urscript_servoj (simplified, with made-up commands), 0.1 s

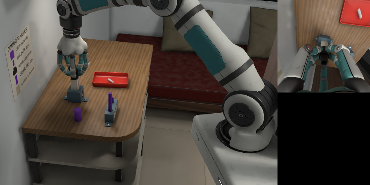R joints 49 45 71 0 65 -169, 496 -497 128, 0 0 -100, -51 86 0, 24, tips 0 -19 147, 20 -6 146, 12 17 147, -12 17 147, -19 -6 146. Torso joints 647. Camera 522 640 813, -20 -80 -57, -98 21 5
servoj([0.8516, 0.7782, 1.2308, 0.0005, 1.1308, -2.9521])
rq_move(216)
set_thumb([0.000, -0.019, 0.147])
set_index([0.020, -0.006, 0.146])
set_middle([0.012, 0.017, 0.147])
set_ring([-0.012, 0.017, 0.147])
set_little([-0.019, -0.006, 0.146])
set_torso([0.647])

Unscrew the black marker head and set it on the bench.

servoj([0.8517, 0.7725, 1.2319, 0.0006, 1.1352, -2.9523])
rq_move(239)
set_thumb([0.000, -0.015, 0.145])
set_index([0.014, -0.004, 0.143])
set_middle([0.009, 0.012, 0.144])
set_ring([-0.009, 0.012, 0.144])
set_little([-0.014, -0.004, 0.143])
